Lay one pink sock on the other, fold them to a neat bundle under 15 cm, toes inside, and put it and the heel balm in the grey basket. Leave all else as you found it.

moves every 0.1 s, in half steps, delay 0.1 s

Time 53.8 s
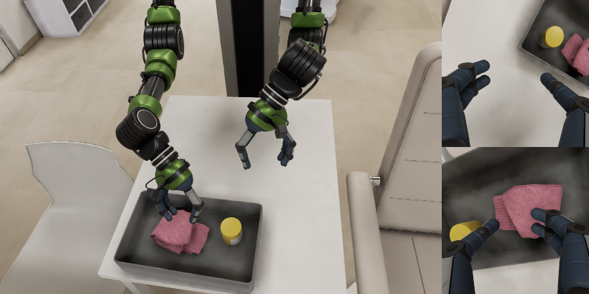C548 R463669344499593464408513537043t500469646i512529647m488529647e453617457 L515647365494595470403488481069t500544645i512458646m488457647e555634461

R500540498 L500500502
R500536500
R498532502t500505500i500495500m500495500
R497520505t500506500 L500498502
R493508507t500506500i500495500m500495500
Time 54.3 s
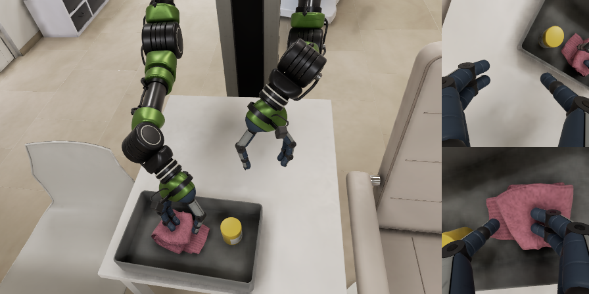C548 R463678343499593464408513537040t500470646i512528647m488528647e453615455 L515647365494595470403488481069t500544645i512458646m488457647e555634461

R493504507t500506500i500495500m500495500
R493504507500500498500t500506500i500495500m500496500
R493502507t500506500i500495500m500496501
R491502508t500506500i500495500m500496501
R491502508t500506500i500495500m500496501
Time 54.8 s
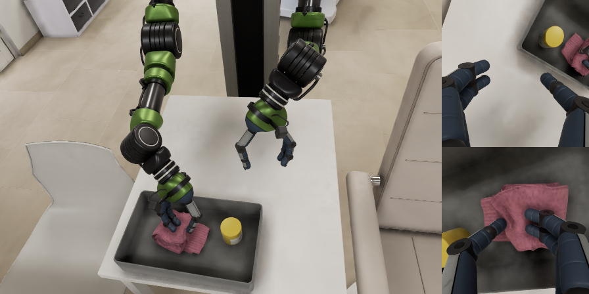C548 R461679343499593464408514538023t500480646i512520647m488520646e452615456 L515647365494595470403488481069t500544645i512458646m488457647e555634461

R493502507t500506500i500495500m500496501
R495502507t500506500i500495500m500496501
Rt500506500i500495500m500496501
Rt500506499i500495500m500496500
Rt500506499i500495500m500495500
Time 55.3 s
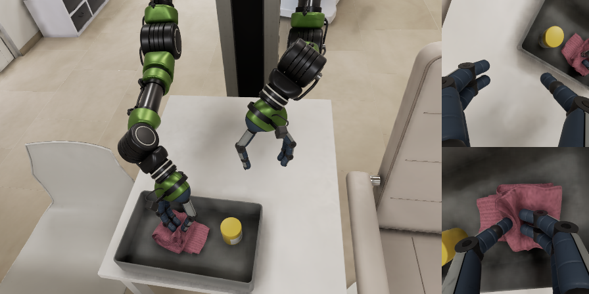C548 R459679344499593464408514537007t500488646i512513647m488513647e451616456 L515647365494595470403488481069t500544645i512458646m488457647e555634461

Rt500506500i500495500m500495500
Rt500506500i500494500m500495500
Rt500502499i500493499m500494500
Ri500492499m500498500
Ri500491498m500499499
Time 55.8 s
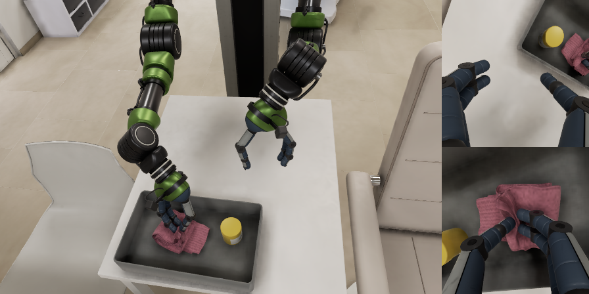C548 R459679344499593464408514537001t500491647i512510648m488510647e451616456 L515647365494595470403488481069t500544645i512458646m488457647e555634461

Rt500506498i500496498m500497499
R504494501t500515494i500490495m500490496
R508480501t500524488i500484491m500483493
R518466497t500528483i500478488m500479490
R529460493
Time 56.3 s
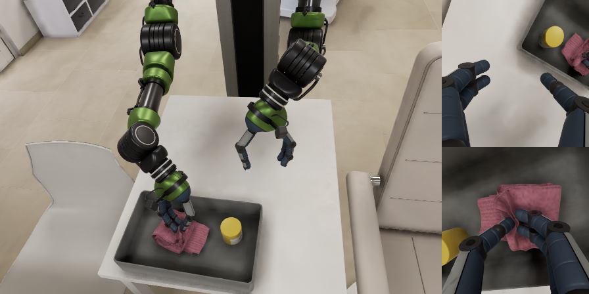C548 R460678344499593464408514538000t500491647i512508648m488508647e451616456 L515647365494595470403488481069t500544645i512458646m488457647e555634461

R541466487m500480490
R544486485
R540506485
R533524489
R523524492t500523486i500482490m500483491
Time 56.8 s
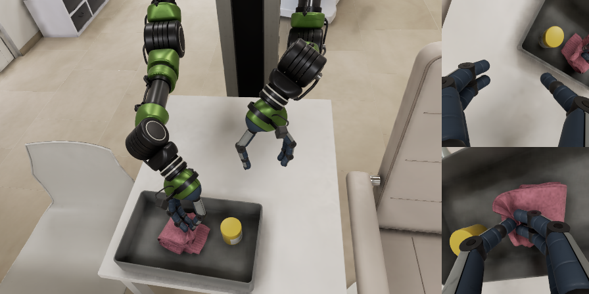C548 R468674341499593464408514538000t500493646i512506647m488507646e455613454 L515647365494595470403488481069t500544645i512458646m488457647e555634461

R514518498t500509493i500494495m500495496
R510506500t500491499i500510499m500510500
R509502503t500483500i500516500m500516500
R506500501t500481502i500517501m500517501
R506498501t500488501i500511501m500510501
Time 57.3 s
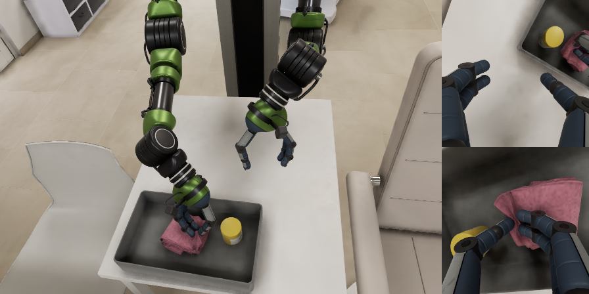C548 R471677339499593464408514538010t500486644i512513646m488514646e457610451 L515647365494595470403488481069t500544645i512458646m488457647e555634461

R506496501t500496500i500504500
R505494503m500501500
R501482506t500501500
R498466511
R495452517
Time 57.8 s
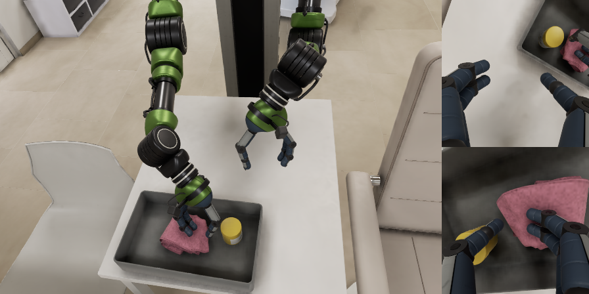C548 R473677339499593464408514537031t500475645i512523646m488523646e457610451 L515647365494595470403488481069t500544645i512458646m488457647e555634461

R491444522
R489442522
R491448520
R494460515
R497476509
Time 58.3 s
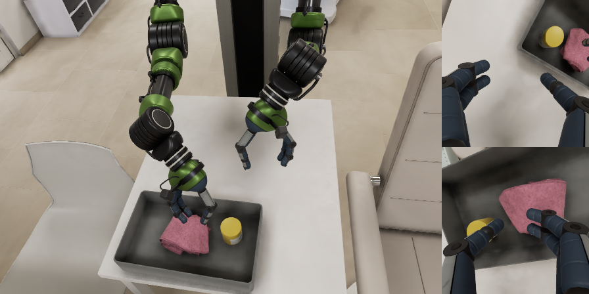C548 R471665342499593464408514537030t500476645i512523646m488523646e456616456 L515647365494595470403488481069t500544645i512458646m488457647e555634461

hold
hold
hold
R488492514
R476486526
R456478543
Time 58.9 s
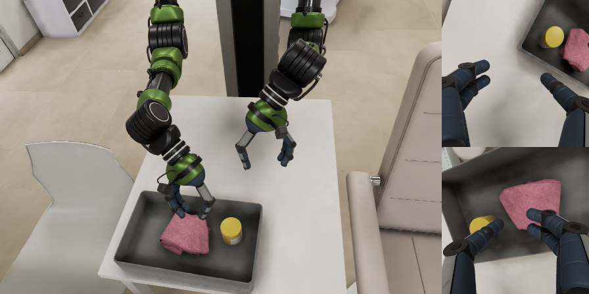C548 R470662344499593464408514537030t500476645i512523646m488523646e456618457 L515647365494595470403488481069t500544645i512458646m488457647e555634461

R440470556
R429466564
R426464569
R428464568
R432466566
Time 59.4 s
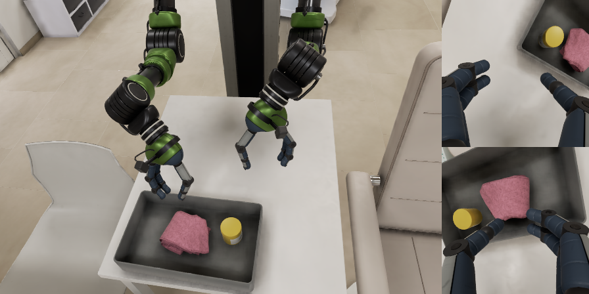C548 R457656356500593464408514537030t500476645i512523646m488523646e451626467 L515647365494595470403488481069t500544645i512458646m488457647e555634461

R444472554
R458480539
R477488524
hold
hold
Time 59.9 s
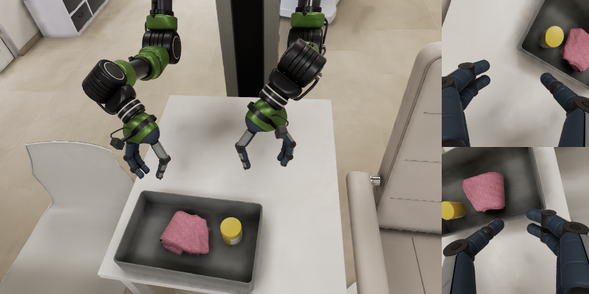C548 R445651367500593464408514537030t500476645i512523646m488523646e446630473 L515647365494595470403488481069t500544645i512458646m488457647e555634461

hold
hold
hold
hold
hold
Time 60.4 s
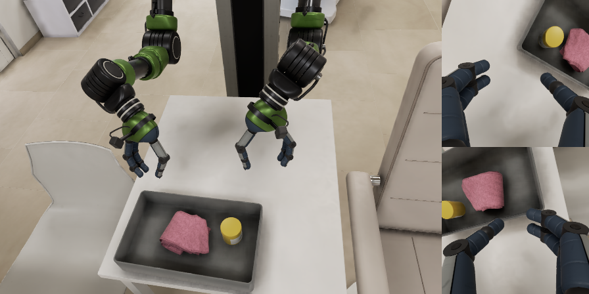C548 R445650367500593464408514537030t500476645i512523646m488523646e446630473 L515647365494595470403488481069t500544645i512458646m488457647e555634461

hold
hold
hold
hold
hold
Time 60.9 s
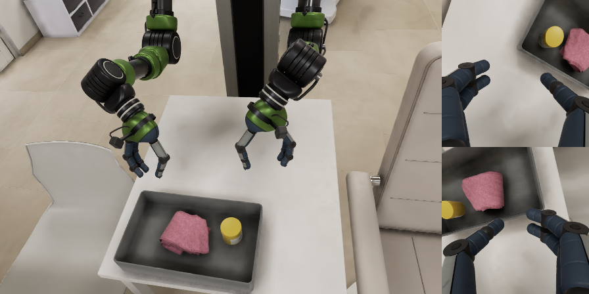C548 R445650367500593464408514537030t500476645i512523646m488523646e446630473 L515647365494595470403488481069t500544645i512458646m488457647e555634461

done
